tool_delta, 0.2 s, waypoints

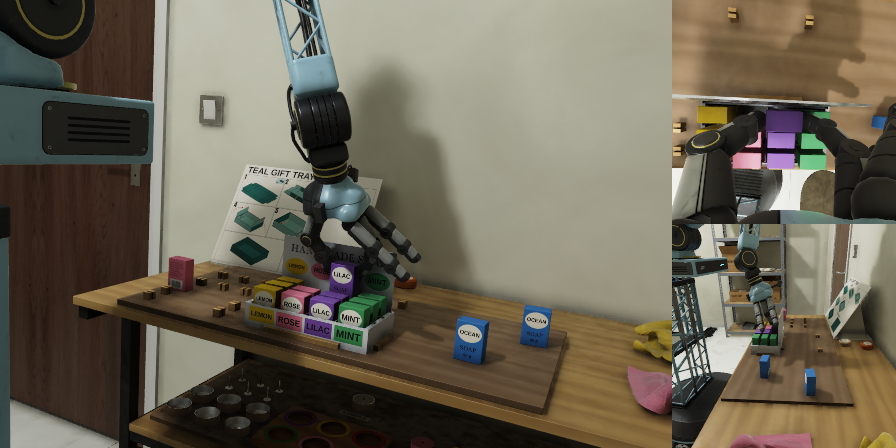R 34 236 1059, 21 92 34, 90 -4 -44, 44, tips 0 -34 176, 30 125 157, 0 33 179, -30 125 157. Base. Camera 1155, 1 15 99, 100 -8 0

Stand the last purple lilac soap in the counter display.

R494499513500500500485t500505499m500494499r500500500 B500500500
